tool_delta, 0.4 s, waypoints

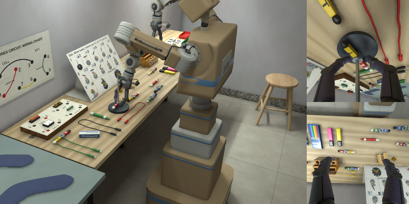R 41 665 1959, 0 100 0, -43 0 -90, 126, tips 0 -74 146, 0 74 147. L -160 867 1547, -31 93 -21, 58 1 -81, 37, tips 0 27 146, 0 -27 146. Base. Camera 910, 2 49 87, 100 -3 0

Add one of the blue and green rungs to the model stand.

R500500500500500500500 L447487412509499522500t500500500i500500500 B500500500
